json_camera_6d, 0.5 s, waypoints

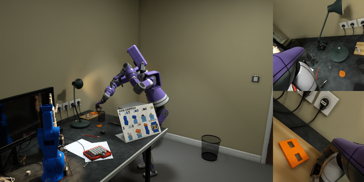R -458 239 2712, -3 97 24, -88 -14 45, 14, tips 15 26 124, 15 67 125, 6 44 68, -10 41 60. L -197 -48 2265, -1 97 23, 94 -7 34, 96, tips 15 12 123, 21 -106 124, 4 -106 125, -13 -107 122. Base. Camera 908, 1 -97 -23
{"right": {"position": [-0.458, 0.239, 2.712], "rotation": [-0.466, 0.203, -0.861, -0.884, -0.138, 0.446], "gripper": 0.014, "thumb": [0.015, 0.026, 0.124], "index": [0.015, 0.067, 0.125], "middle": [0.006, 0.044, 0.068], "ring": [-0.010, 0.041, 0.060]}, "left": {"position": [-0.197, -0.048, 2.265], "rotation": [-0.342, -0.224, 0.913, 0.940, -0.066, 0.336], "gripper": 0.096, "thumb": [0.015, 0.012, 0.123], "index": [0.021, -0.106, 0.124], "middle": [0.004, -0.106, 0.125], "ring": [-0.013, -0.107, 0.122]}, "base": [0.000, 0.000, 0.000]}

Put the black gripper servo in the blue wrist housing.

{"right": {"position": [-0.455, 0.204, 2.703], "rotation": [-0.466, 0.203, -0.861, -0.884, -0.138, 0.446], "gripper": 0.000, "thumb": [0.016, 0.035, 0.122], "index": [0.016, 0.058, 0.123], "middle": [0.006, 0.044, 0.064], "ring": [-0.010, 0.042, 0.056]}, "left": {"position": [-0.197, -0.048, 2.265], "rotation": [-0.342, -0.225, 0.913, 0.940, -0.067, 0.336], "gripper": 0.096, "thumb": [0.015, 0.012, 0.123], "index": [0.021, -0.106, 0.124], "middle": [0.004, -0.106, 0.125], "ring": [-0.013, -0.107, 0.122]}, "base": [0.000, 0.000, 0.000]}
